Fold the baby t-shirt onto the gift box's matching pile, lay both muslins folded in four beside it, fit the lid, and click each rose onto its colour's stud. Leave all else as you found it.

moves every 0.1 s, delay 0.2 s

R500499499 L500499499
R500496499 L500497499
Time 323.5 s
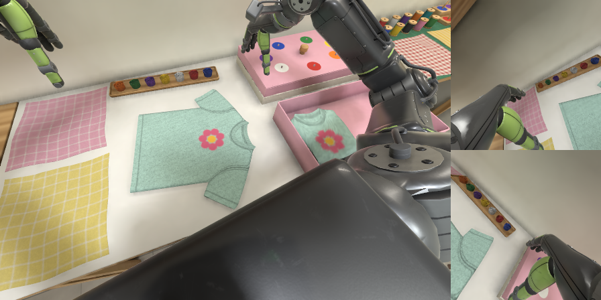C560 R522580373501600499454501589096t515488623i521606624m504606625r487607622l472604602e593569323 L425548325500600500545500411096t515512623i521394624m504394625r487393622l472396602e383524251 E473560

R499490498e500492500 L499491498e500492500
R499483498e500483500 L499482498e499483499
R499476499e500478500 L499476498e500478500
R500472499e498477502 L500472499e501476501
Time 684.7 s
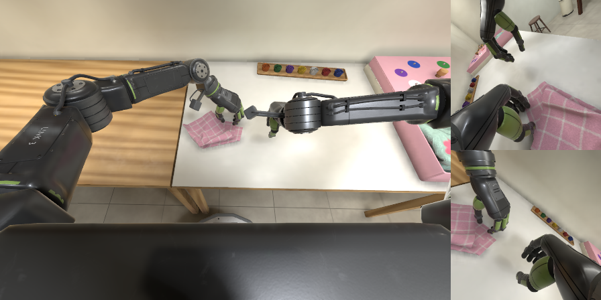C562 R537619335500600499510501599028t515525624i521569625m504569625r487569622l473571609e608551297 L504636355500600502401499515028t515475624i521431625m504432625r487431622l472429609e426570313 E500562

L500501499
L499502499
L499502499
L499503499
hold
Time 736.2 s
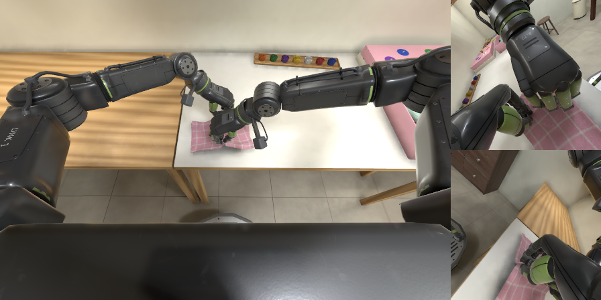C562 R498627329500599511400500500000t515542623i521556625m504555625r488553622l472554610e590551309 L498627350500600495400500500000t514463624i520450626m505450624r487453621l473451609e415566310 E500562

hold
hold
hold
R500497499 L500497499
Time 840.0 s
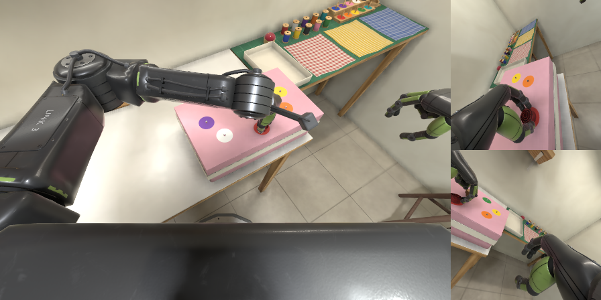C562 R604586314499597526474475593043t515518624i524576625m506576625r490540566l479539559e624566208 L528604327501600501451501413026t515474624i524434625m506431625r490456556l478458550e438558318 E500562

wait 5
L499498499
hold
hold
hold
hold
L499499499t501483495i498508498m501510497
Lt500494499i499503499m500504499
Lt500501500i500499500m500499500
Lt500503500i500497500m500497500
Lt500504500i500495500m500496500
hold
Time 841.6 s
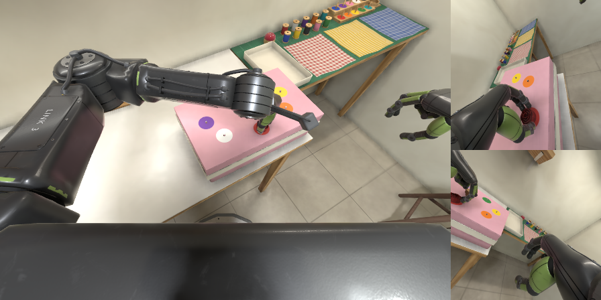C562 R604586314499597526474475593043t515518624i524576625m506576625r490540566l479539559e624566208 L528604327501600501451501413029t515476624i524433625m505430626r490456556l478458550e438558318 E500562

Li500497500m500499500r500501501l500501501
Lr500503503l501502503
Li500499500r500504505l501502506
Li500499500m501500500r500501506l501501503
Lr500500504l501502503
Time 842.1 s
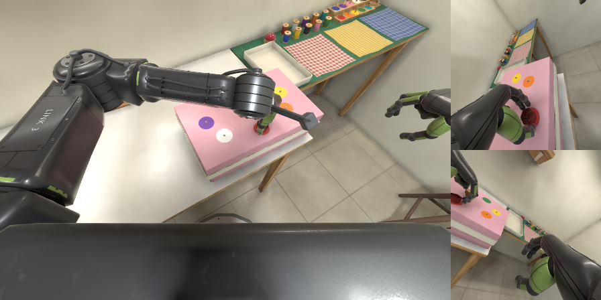C562 R604586314499597526474475593043t515518624i524576625m506576625r490540566l479539559e624566208 L528603327501600501451501413037t515479624i524428625m506427626r490458557l478459552e438558318 E500562

Lr500500502l501502503
Lr500500502
Lr500500502
Lr500500502l500499501
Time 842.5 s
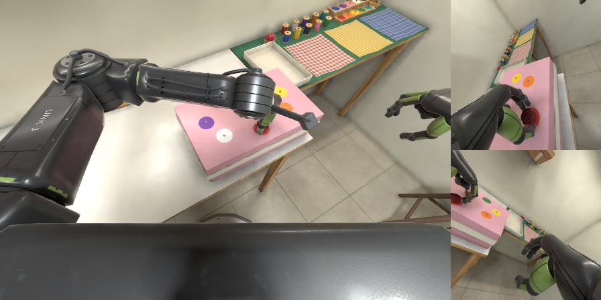C562 R604586314499597526474475593043t515518624i524576625m506576625r490540566l479539559e624566208 L528603327501600501451501413037t515479624i524427625m506427625r490460563l479462557e438558318 E500562

Lr500500502
L500498499l500499501
L500497499
L500496500
L499496500
L499496499
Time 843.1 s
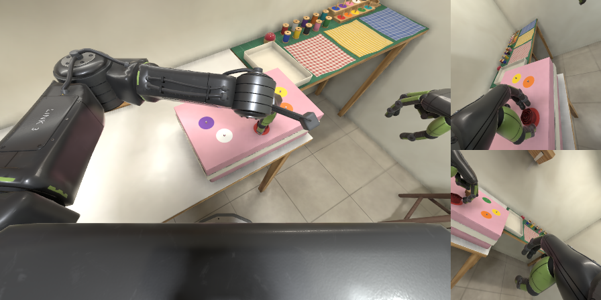C562 R604586314499597526474475593043t515518624i524576625m506576625r490540566l479539559e624566208 L528603327501600501451501413037t515479624i524427625m506427625r490460566l479461559e438558318 E500562

L499496499
L500495499
L500495499
L500495499
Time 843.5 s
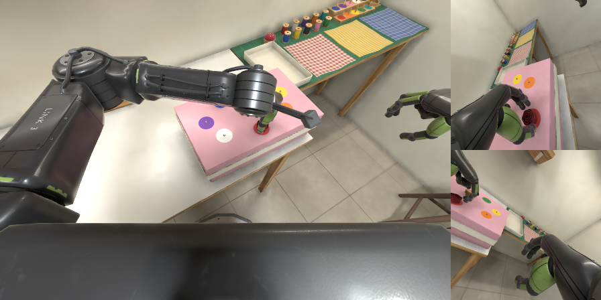C562 R604586314499597526474475593043t515518624i524576625m506576625r490540566l479539559e624566208 L528602327501600501451501413037t515479624i524427625m506427625r490460566l479461559e438557318 E500562

L499494499
L499493499
L498493500
L498493500
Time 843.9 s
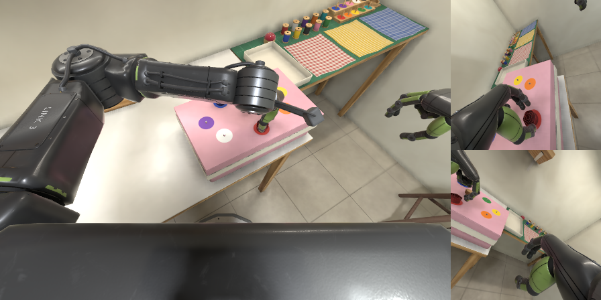C562 R604586314499597526474475593043t515518624i524576625m506576625r490540566l479539559e624566208 L528600327501600501451501413037t515479624i524427625m506427625r490460566l479461559e439556318 E500562

L498493500
L498492500500499500500
L497492500
L495492500500498500500
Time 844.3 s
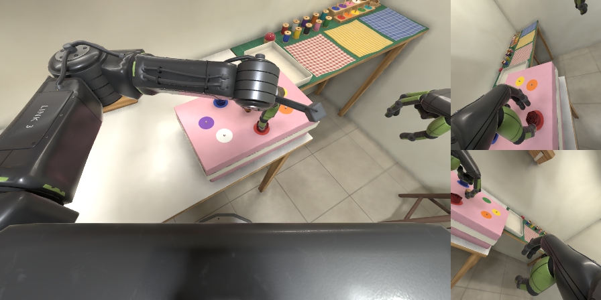C562 R604586314499597526474475593043t515518624i524576625m506576625r490540566l479539559e624566208 L528597327501600501451501413037t515479624i524427625m506427625r490460566l479461559e438555318 E500562

L494492501500498500500
L492491501500498500500
L490492502500498500500
L487492503500498500500
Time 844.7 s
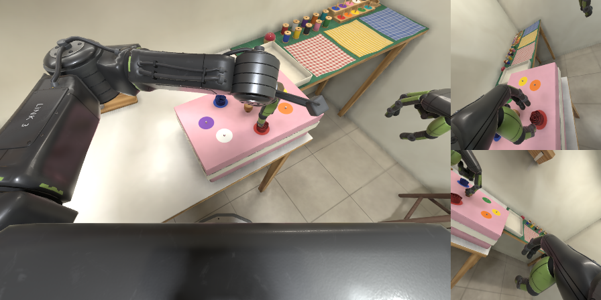C562 R604586314499597526474475593043t515518624i524576625m506576625r490540566l479539559e624566208 L527594327501600501453501412037t515479624i524427625m506427625r490460566l479461559e438553318 E500562

L484493504500498500500
L480493505500498500500
L477494506500497500500e481494497
L473494508500495500500
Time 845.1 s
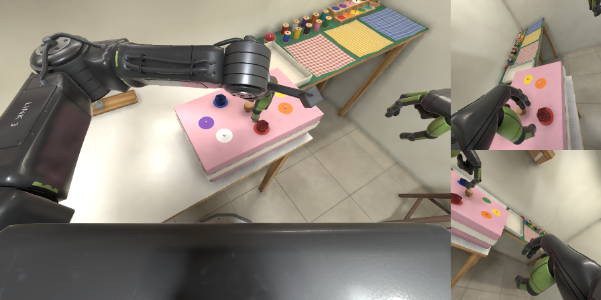C562 R604586314499597526474475593043t515518624i524576625m506576625r490540566l479539559e624566208 L522591329501600501456501410037t515479624i524427625m506427625r490460566l479461559e433552318 E500562

L469495509500493500500
L464497510500492500500
L461497511500492500500
L457497513500492500500
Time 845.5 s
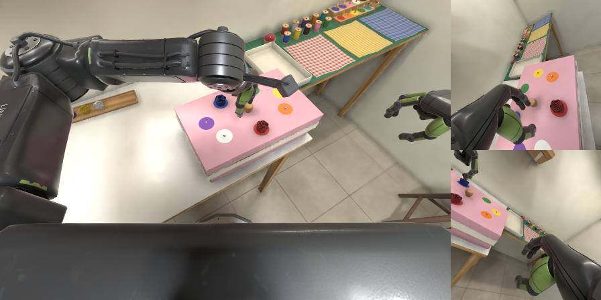C562 R604587314499597526474475593043t515518624i524576625m506576625r490540566l479539559e624566208 L511590332501600501463501407037t515479624i524427625m506427625r490460566l479461559e423551316 E500562

L455498513500492500500e463498484
Re500502500 L453500513500492500500e464498482
L451501515500492500500e464500479
L449502515500492500500e465502476
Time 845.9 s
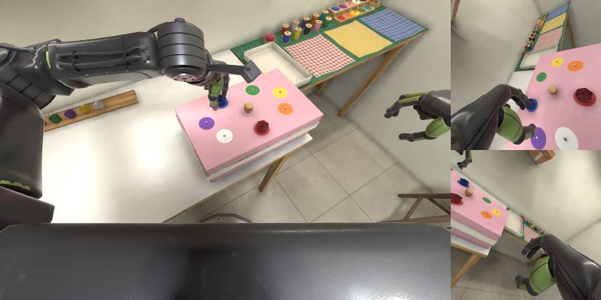C562 R604587314499597526474475593043t515518624i524576625m506576625r490540566l479539559e624566208 L493589338501600501474501403037t515479624i524427625m506427625r490460566l479461559e409551310 E500562

L452501514500492500500e468501476
L469501508
L488502503500498501500
hold
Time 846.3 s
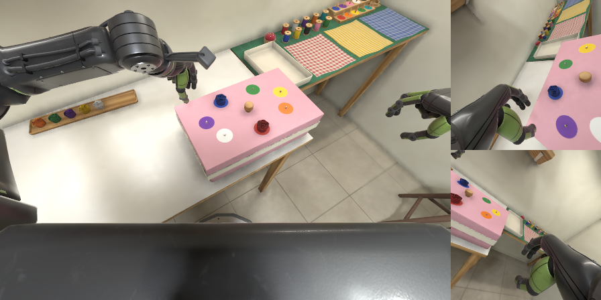C562 R604586314499596526474474593043t515518624i524576625m506576625r490540566l479539559e624566209 L473589345501600501486502401037t515479624i524427625m506427625r490460566l479461559e393551300 E500562

hold
L500499499
hold
L487501503500498499500
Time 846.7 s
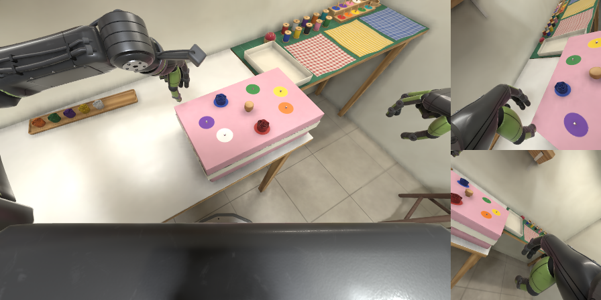C562 R604586314499597526474475593043t515518624i524576625m506576625r490540566l479539559e624566208 L470589346501600501487501401037t515479624i524427625m506427625r490460566l479461559e392550299 E500562

L467504510500495499500
L451506514500492500500
L447508515500491500500
L448509515500491500500e479501474
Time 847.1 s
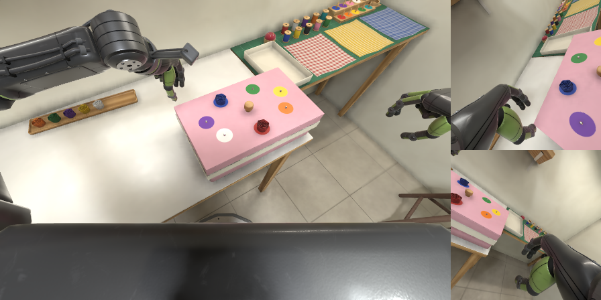C562 R604586314499597526474475593043t515518624i524576625m506576625r490540566l479539559e624566208 L464590348501600501491501400037t515479624i524427625m507427625r490460566l479461559e388551296 E500562

L449510515500491500500e481499475
L450510515500490500500e485500478
L451511515500490500500e488503481
L452511515501491500500e490502483
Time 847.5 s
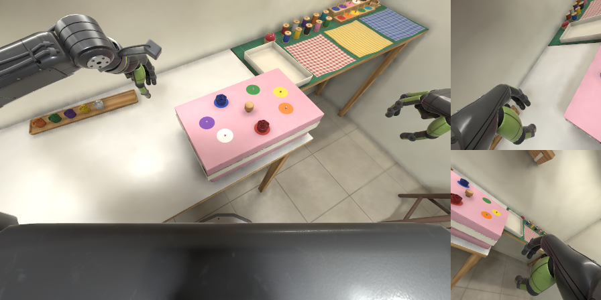C562 R604586314499596526474475593043t515518624i524576625m506576625r490540566l479539559e625566208 L442594355501600501504501400037t515479624i524427625m507427625r490460566l479461559e379552285 E500562

L453514514501492501500e492502486
L454513514500492501500
L456513513500493500500
L458513513501494500500
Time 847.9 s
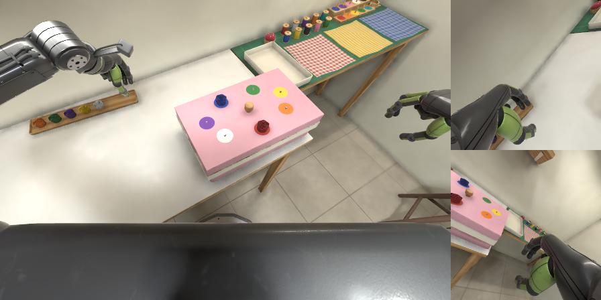C562 R604586314499597526474475593043t515518624i524576625m506576625r490540566l479539559e625566208 L421600362501600502518501402037t515479624i524427625m507427625r490460566l479461559e375553277 E500562

L460513512501494500500
L462513511500494500500
L465513510500494500500
L467513510501494501500
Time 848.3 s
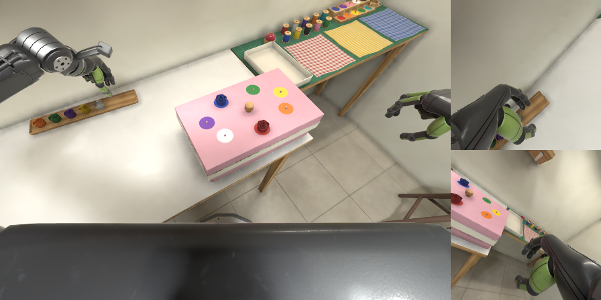C562 R604586314499597526474475593043t515518624i524576625m506576625r490540566l479539559e625566208 L403606368501600501527501404037t515479624i524427625m507427625r490460566l479461559e373555274 E500562

L470513509501494501500
L473512508500495500500
L477511507500495500500e503501506
L480510506500496501500
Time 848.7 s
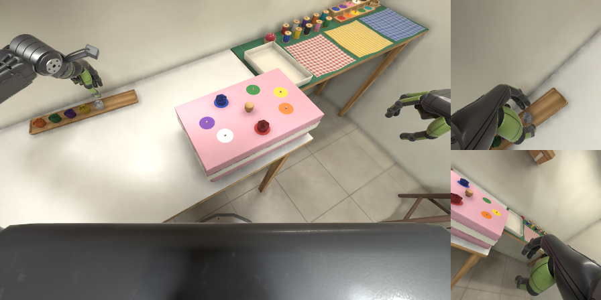C562 R604586314499597526474475593043t515518624i524576625m506576625r490540566l479539559e625566208 L389612372500600501536501407037t515479624i524427625m507427625r490460566l479461559e374556275 E500562

L483509505501497501500
L486509503
L489507503
L492506502
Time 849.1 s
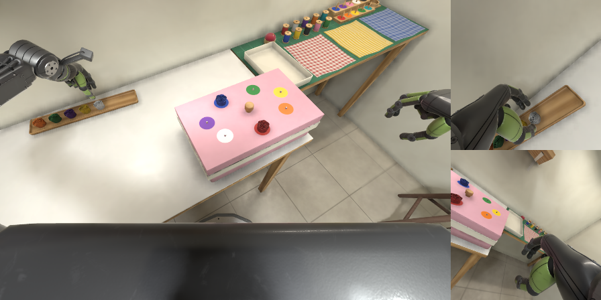C562 R604586314499597526474475593043t515518624i524576625m506576625r490540566l479539559e625566208 L380617375500600501541501409037t515479624i524427625m507427625r490460566l479461559e375558277 E500562

L495506501500499500500
L496505501
L497504501
L498503500
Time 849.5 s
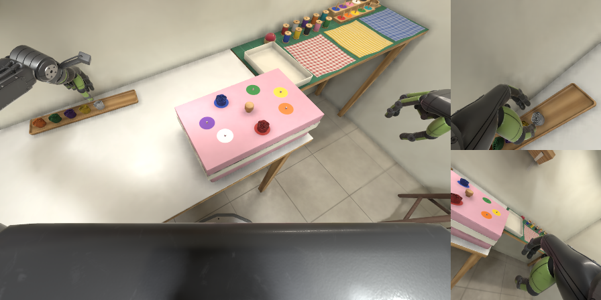C562 R604586314499597526474475593043t515518624i524576625m506576625r490540566l479539559e625566208 L376620376500600501542501409037t515479624i524427625m507427625r490460566l479461559e376559278 E500562

L498503500500499500500
L499503500
L499502500
L499502499
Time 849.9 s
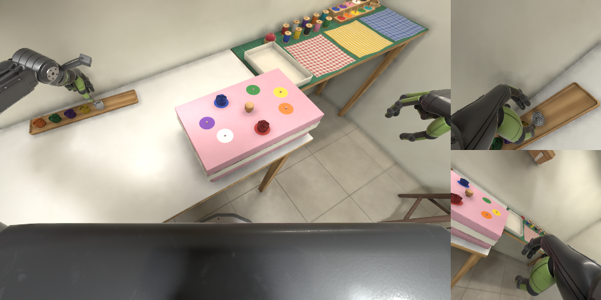C562 R604586314499597526474475593043t515518624i524576625m506576625r490540566l479539559e625566208 L375622377500600501543501410037t515479624i524427625m507427625r490460566l479461559e376560278 E500562

hold
L500501499
L500501500
hold
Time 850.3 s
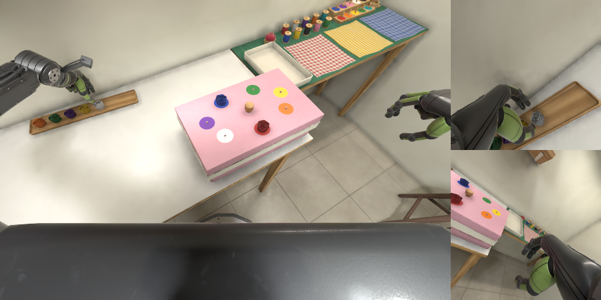C562 R604586314499597526474475593043t515518624i524576625m506576625r490540566l479539559e625566208 L374624377500600501543501410037t515479624i524427625m507427625r490460566l479461559e377560279 E500562

hold
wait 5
L501503500t501498500i500501500m500502499
L501508501t501493499i499503500m500504499r500500498l500500499
L501512501t500498500i500501500m500502500r499500500l500500501
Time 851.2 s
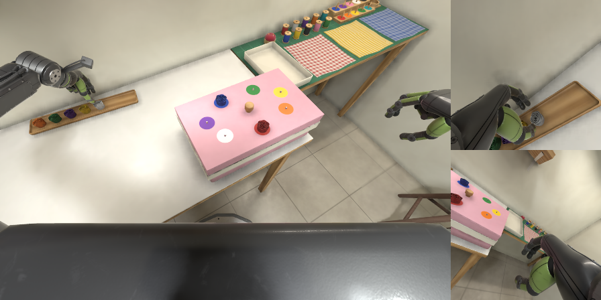C562 R604586314499597526474475593043t515518624i524576625m506576625r490540566l479539559e625566208 L374624377500600501543501410037t515479624i524427625m507427625r490460566l479461559e377560279 E500562

L500513501t500502500m500499500r500500501l500500501
L500514500t500504501r500500501
L500512499i500499500
L500509499
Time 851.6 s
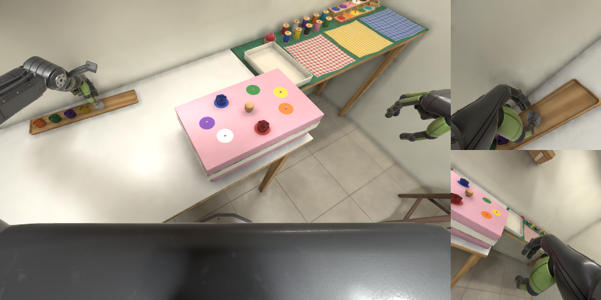C562 R604586314499597526474475593043t515518624i524576625m506576625r490540566l479539559e625566208 L375629377500600501543501410032t515476624i524429625m507429625r490460566l478461560e378562280 E500562

L500507500
hold
hold
L500499499
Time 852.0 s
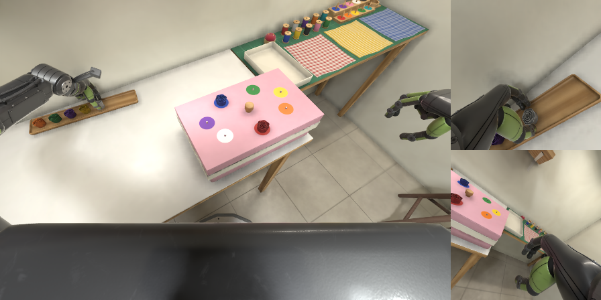C562 R604586314499597526474475593043t515518624i524576625m506576625r490540566l479539559e625566208 L375634377500600501543501410036t515479625i524428625m507428625r490460566l478461560e379564281 E500562

hold
Lt500494500i500504501m500504501
hold
Lt500494500i500505500m500505500
Lt500500499i500507499m500500499
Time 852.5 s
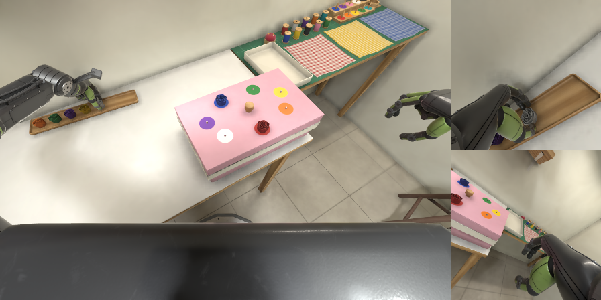C562 R604586314499597526474475593043t515518624i524576625m506576625r490540566l479539559e625566208 L375634377500600501543501410032t515477625i524430626m507429626r490460566l478461560e379564281 E500562

Lt500493499i499505499m500504499
Lt501479494i499510497m499510496r500500498l501500498
Lt503466488i498514495m499515494r500500497
Lt503473491i498512496m499512495r500500497l501500497
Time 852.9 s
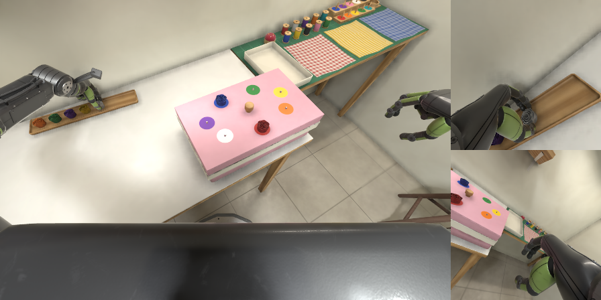C562 R604586314499597526474475593043t515518624i524576625m506576625r490540566l479539559e625566208 L375634377500600501543501410029t515476625i524433626m507431625r490460566l478461560e379564281 E500562

Lm500512496r500500497
Lm500513496r500500497l501500497
Lr500500497
hold
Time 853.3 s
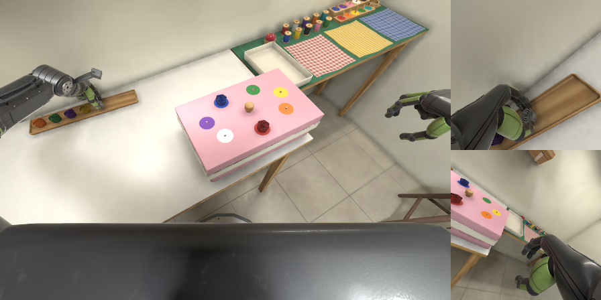C562 R604586314499597526474475593043t515518624i524576625m506576625r490540566l479539559e625566208 L375634377500600501543501410026t515473624i524434625m506431625r490460562l479461557e379564281 E500562

Lt502476492r500499497l500500498
hold
hold
Lr500499498l500499498
L500498500
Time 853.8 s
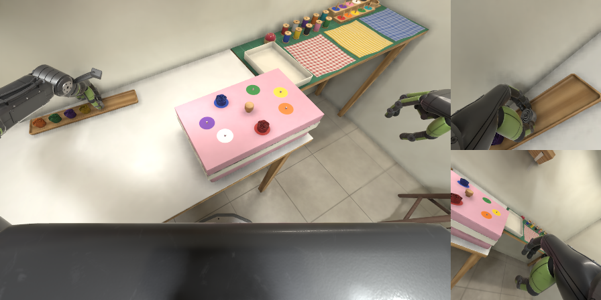C562 R604586314499597526474475593043t515518624i524576625m506576625r490540566l479539559e625566208 L375634377500600501543501410026t515473624i524434625m505431625r490459558l479461553e379564281 E500562

L499497500
L499496500r499499499l500499499
L499496500
L499496500
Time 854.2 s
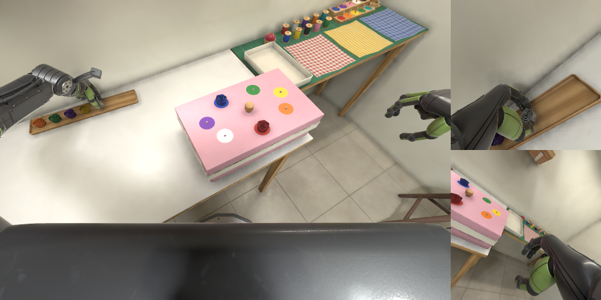C562 R604586314499597526474475593043t515518624i524576625m506576625r490540566l479539559e625566208 L375633377500600501543501410025t515473624i524434625m505431625r490459557l479460551e379564281 E500562

L499495500
L499495500
L499494500
L499494500
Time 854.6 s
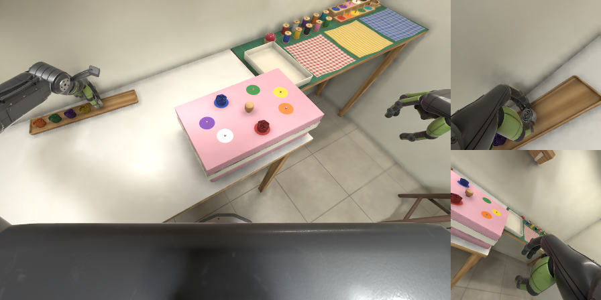C562 R604586314499597526474475593043t515518624i524576625m506576625r490540566l479539559e625566208 L374632378500600501543501410025t515473624i524435625m505431626r490458556l478459551e379564281 E500562

L500493499
L501492499
L501490499
L501489499
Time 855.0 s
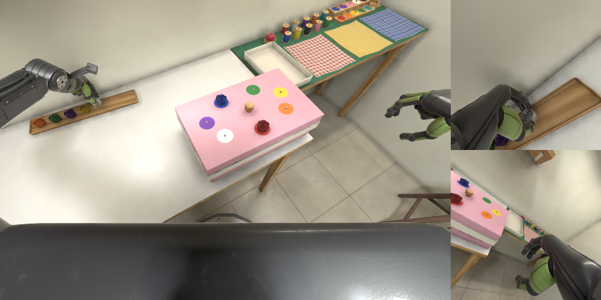C562 R604586314499597526474475593043t515518624i524576625m506576625r490540566l479539559e625566208 L374630378500600501543501410025t515473624i524435625m505431626r490458556l478459551e378563280 E500562

L503488498t501476492m500515494r500499500l500499500
L505486497500501500500e496491497
L506485497500503500500
L508484496500503500500
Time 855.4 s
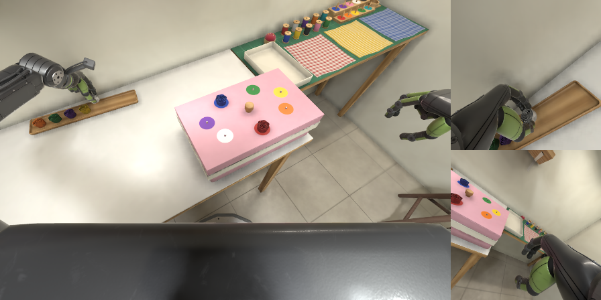C562 R604586314499597526474475593043t515518624i524576625m506576625r490540566l479539559e625566208 L375625377500600501543501410025t515473624i523436625m505431625r490457556l478458551e377561279 E500562

L510483495500503499500
L512482495500504499500i499508498
L513481494500504500500
L515480493500503500500
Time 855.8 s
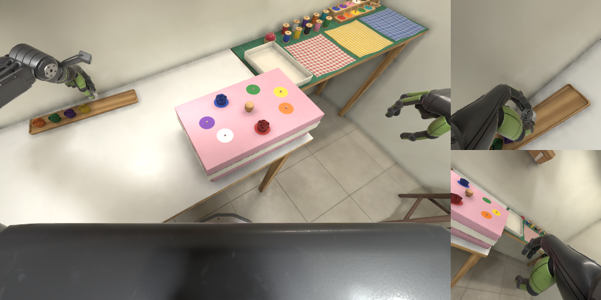C562 R604586314499597526474475593043t515518624i524576625m506576625r490540566l479539559e625566208 L379618376501600502539501408024t515473624i523437624m505431625r490457556l478458551e376558277 E500562

L518480492500503500500
L520480491500504500500
L522480490500506500500
L523481490499508500500
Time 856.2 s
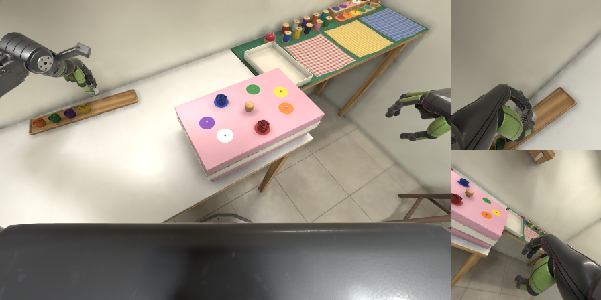C562 R604586314499597526474475593043t515518624i524576625m506576625r490540566l479539559e625566208 L386610373500600502534502406024t515473624i524436625m505431625r490457556l478458551e374555274 E500562

L525481489499508499500
L528480488500508499500t501476492i498509497
L531482487500508500500
L533482486500509500500i498510497
